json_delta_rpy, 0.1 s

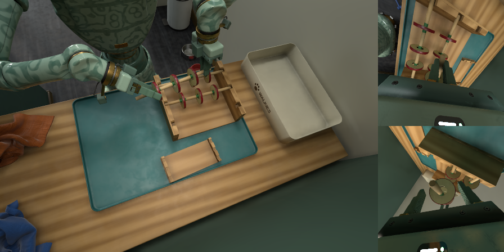R 534 54 983, 32 77 -54, -76 -13 -64, 80. L 501 252 988, 26 4 -97, 95 16 26, 10. Base. Camera 843 -2 1527, -28 22 -93, 34 93 12

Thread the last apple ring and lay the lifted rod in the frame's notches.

{"right": {"position": {"x": -2.8, "y": -5.7, "z": 3.0}, "rotation": {"roll": -0.4, "pitch": -0.3, "yaw": 0.0}}, "left": {"position": {"x": 1.8, "y": 2.5, "z": -1.0}, "grip": 0.00}}
